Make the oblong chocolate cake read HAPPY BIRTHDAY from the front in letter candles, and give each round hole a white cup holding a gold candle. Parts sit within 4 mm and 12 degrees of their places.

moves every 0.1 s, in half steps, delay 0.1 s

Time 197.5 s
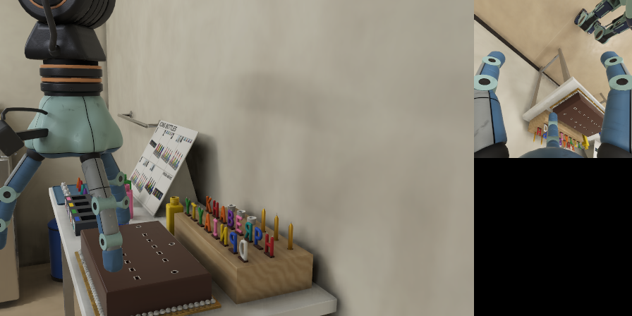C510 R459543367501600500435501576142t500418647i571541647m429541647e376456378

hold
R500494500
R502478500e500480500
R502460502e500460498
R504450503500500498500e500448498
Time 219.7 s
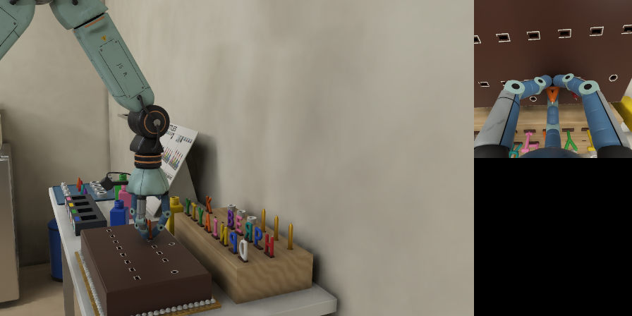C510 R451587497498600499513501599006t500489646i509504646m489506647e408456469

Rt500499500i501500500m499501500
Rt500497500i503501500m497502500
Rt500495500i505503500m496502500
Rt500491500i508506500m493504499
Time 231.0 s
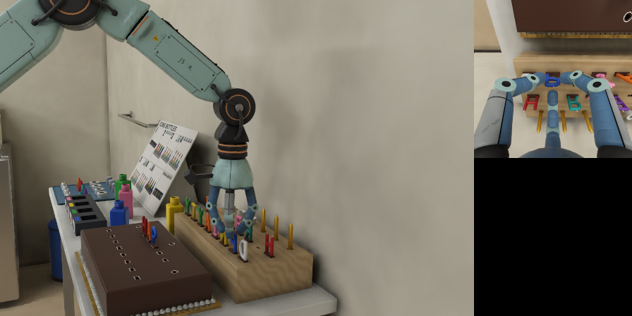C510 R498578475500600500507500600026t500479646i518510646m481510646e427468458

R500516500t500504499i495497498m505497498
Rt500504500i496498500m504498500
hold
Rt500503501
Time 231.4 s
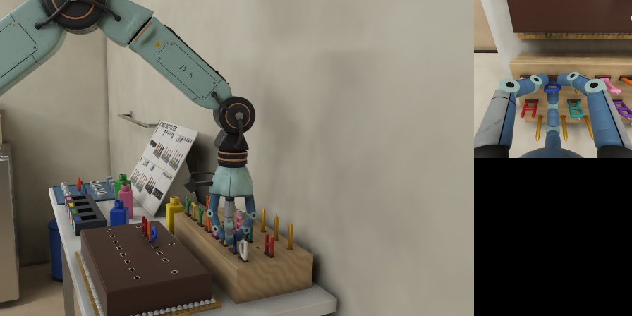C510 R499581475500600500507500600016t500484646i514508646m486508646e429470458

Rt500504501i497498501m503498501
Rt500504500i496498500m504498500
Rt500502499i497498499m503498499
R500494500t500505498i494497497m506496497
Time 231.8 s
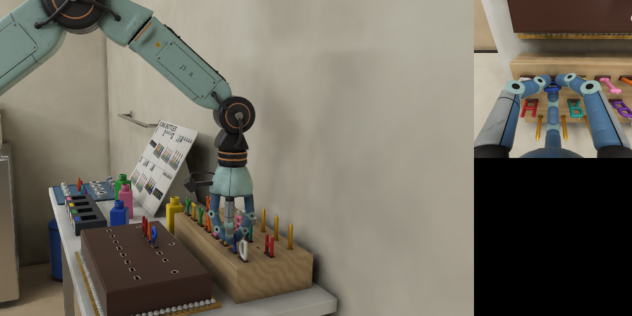C510 R499581475500600500507500600009t500488647i511506647m489507647e429470458

R500488500t500504498
R500476500t500505498m506496497
R500466500
R500454500t500503499
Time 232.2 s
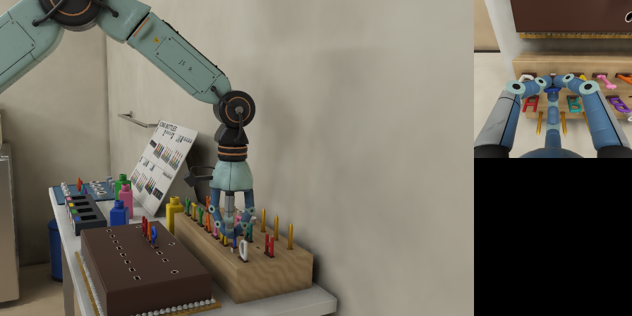C510 R499577475500600500507500600006t500490646i509504646m489506647e428468458

R498448500500504500500i497500499
R488458502500524500500
R473474502500550500500
R461486505500576500500
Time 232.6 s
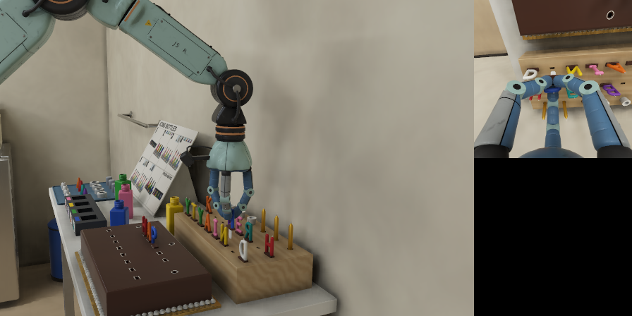C510 R497567476500600500520500598005t500490646i509504646m489506647e423464457

R453494506500594500500
R447500505500604502500
R447504505500606502500
R447506505498604502500
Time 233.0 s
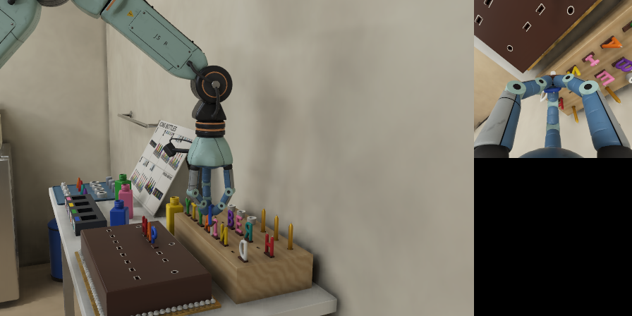C510 R486566477500600500580500561005t500490646i509504646m489506647e416458457

R447508505498606500500i496501499
R447508505500608500500
R449510505500606500500
R453512504500604502500
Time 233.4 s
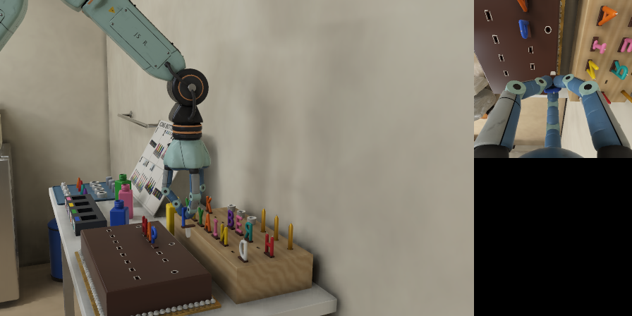C510 R474568478500600500599500485005t500490646i509505646m489506647e410453457

R459512505500606502500
R465512503500608500500
R469512502498604500500
R475512503498604500500
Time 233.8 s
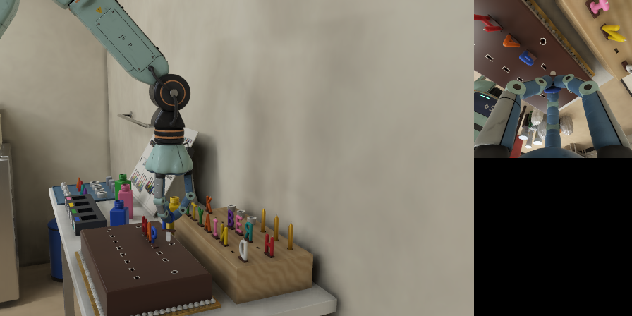C510 R466571479500600500558500419005t500490646i508505646m489506647e405450457

R484512502500600500500
R490510501500574500500
R494508501500544500500
R498504502500520500500i498502499m507496496
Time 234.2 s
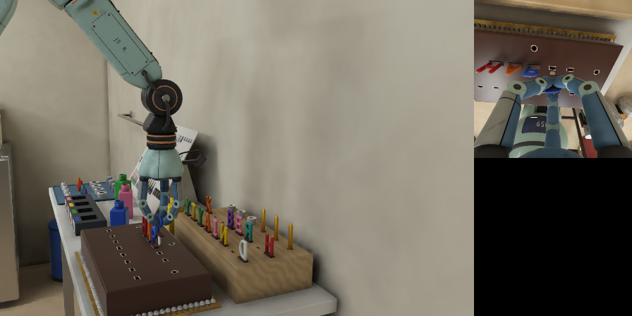C510 R462574479500600500499500400004t500491646i508504646m489506647e404450457

R500502500500506500500t500501500i499502500m506496497
hold
Rt500500499
R500502500
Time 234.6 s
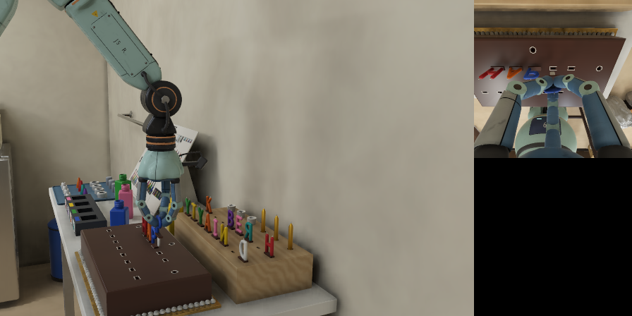C510 R462574479500600500493500400005t500491646i508505646m489506647e405450457

R500512500497504496500
R500520500495506493500
R496518499497504496500
R496514499
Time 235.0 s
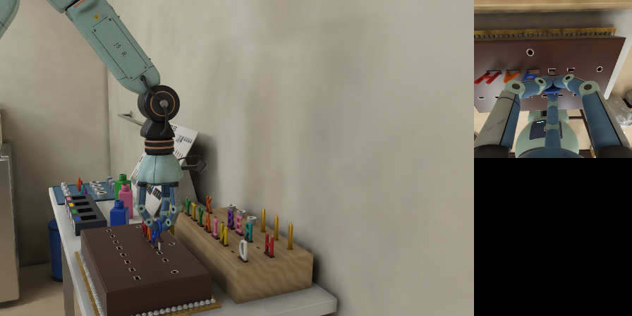C510 R462577479503600498490498400005t500490645i508505646m489506647e405451458

R498510500
R500510500
hold
R500502500
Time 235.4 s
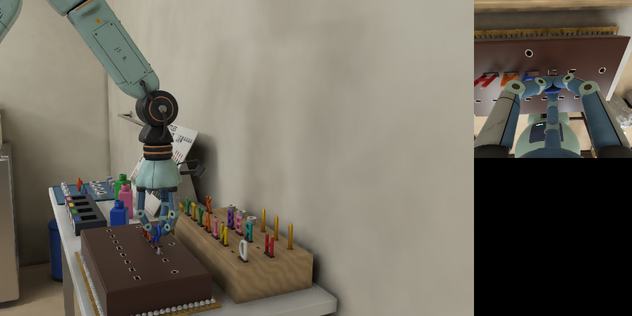C510 R462579479503600498490498401005t500490645i508505646m489506647e406451459

hold
hold
R500510500
R500520500
R500522500
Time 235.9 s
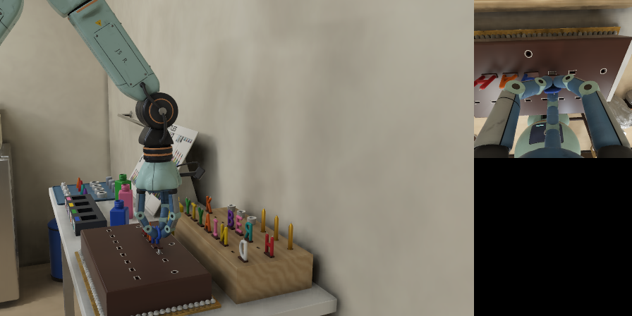C510 R462581479503600498490498401005t500490645i508505646m489506647e407452459

R500516500i499501500m504498498
R500508500m501499499
Rt500499500i501501500m499501500
Rt500496500i503502500m497502500
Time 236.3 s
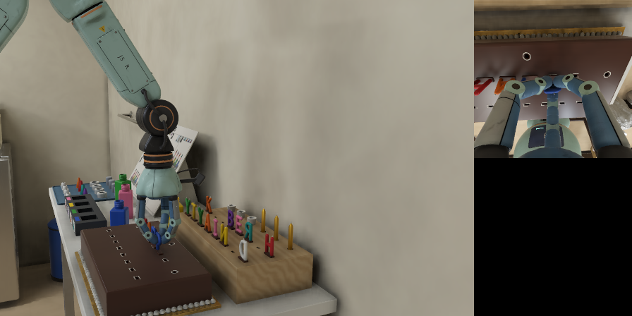C510 R462583479503600498490498401005t500490645i508504646m489506646e409453460

Rt500494500i505503500m496503500
Rt500490501i509506501m493505500
hold
Rm496502500
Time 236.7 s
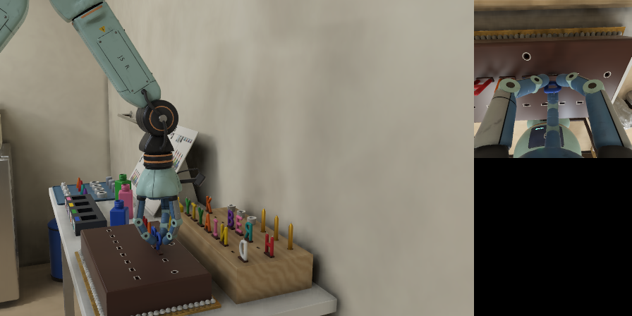C510 R462584479503600498490498401019t500483646i514508646m484509646e409453460

R500498500
R500486500
R500472500
R500452500
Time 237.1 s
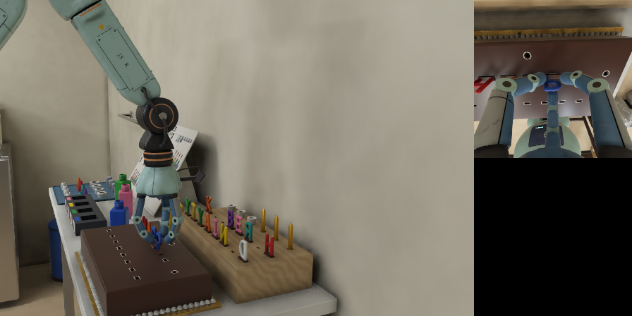C510 R462582479503600498490498401026t500479646i518511647m481510646e408453460

R499442504500496500500
R503454525500476500500
R508472549500450502500
R509486566497422504500
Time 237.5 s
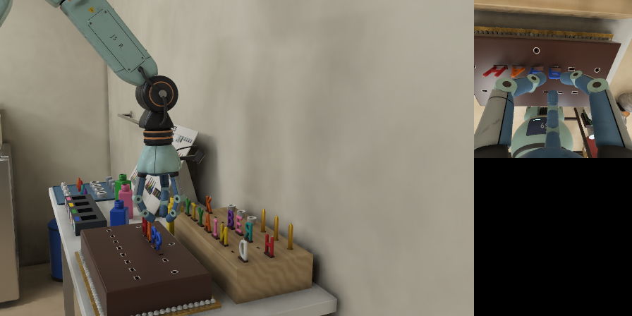C510 R462571483504600498503498400026t500479646i518511647m481510646e402449458

R510490574497404504500
R508492576499396504500m501500500
R508494576499394504500
R510496578500394502500
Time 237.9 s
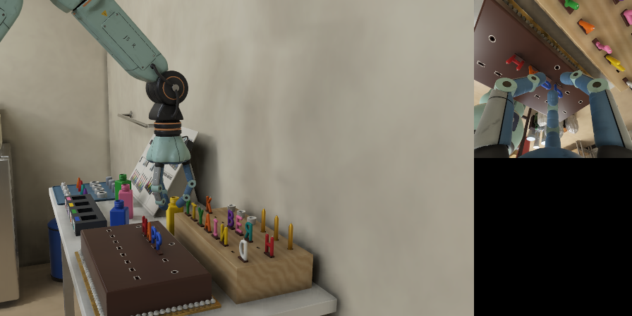C510 R464569499503600498569497428026t500479646i518511647m482510646e404452464

R510498578500394502500
R510498578499392504500
R510500576501394504500
R508504576502396502500
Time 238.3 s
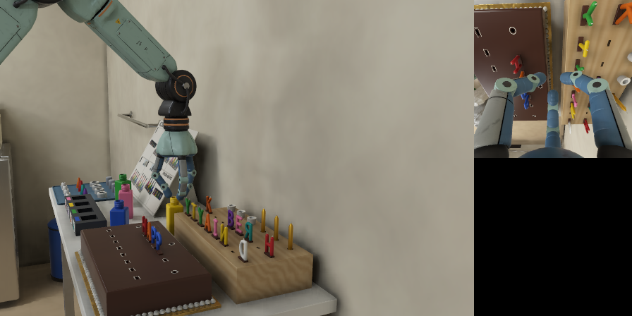C510 R466568516502600498600498500026t500479646i518511647m482510646e407456472

R508504574502394502500
R509506570502394502500
R508510562502396502500
R506512549502394502500
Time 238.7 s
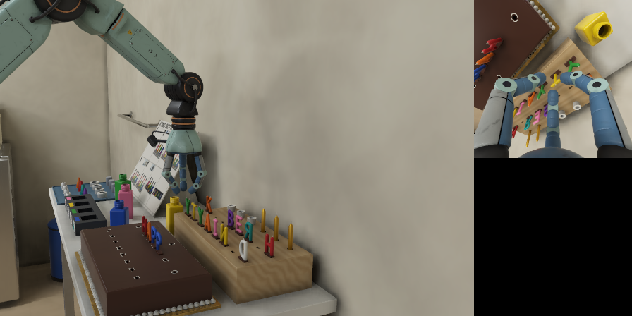C510 R468569532501600499570500572026t500479646i518511647m482510646e411463481

R503512539502398502500
R503512525502426500500
R502514512502454500500
R501508506500480500500
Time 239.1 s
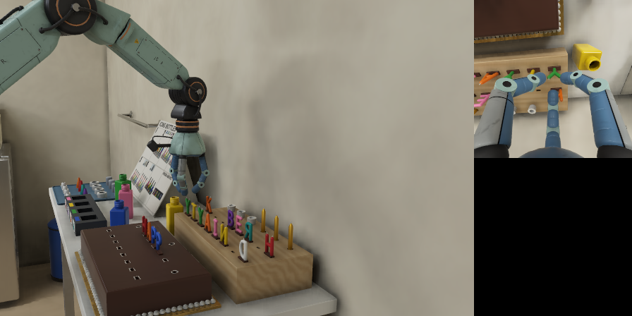C510 R469572539500600500512500599026t500479646i518511647m482510646e413469486

R500502502500494500500
hold
hold
R500518498
